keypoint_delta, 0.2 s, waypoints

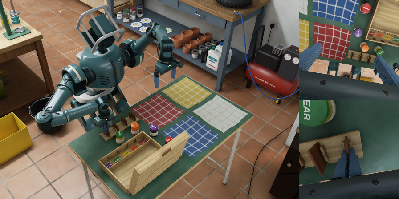R -255 1285 1220, 0 100 1, -73 1 -68, 4. L 78 952 1255, 0 100 0, -73 0 -68, 110. Base. Camera 1333, 0 65 76, 100 0 0

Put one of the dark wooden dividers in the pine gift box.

R500484500497500497503500503 B500500500
